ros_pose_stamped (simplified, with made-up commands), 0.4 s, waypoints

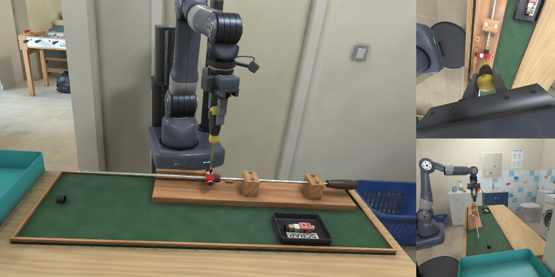R 474 -1 1040, -1 0 -100, 98 20 -1, 31. Base. Camera 1200 -271 1332, -86 30 -42, 29 95 8
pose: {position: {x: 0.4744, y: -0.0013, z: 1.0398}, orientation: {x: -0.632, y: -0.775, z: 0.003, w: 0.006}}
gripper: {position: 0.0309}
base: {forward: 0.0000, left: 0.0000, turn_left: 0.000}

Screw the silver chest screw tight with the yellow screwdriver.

pose: {position: {x: 0.4741, y: -0.0013, z: 1.0371}, orientation: {x: -0.866, y: -0.500, z: 0.000, w: 0.005}}
gripper: {position: 0.0214}
base: {forward: -0.0001, left: -0.0001, turn_left: 0.000}
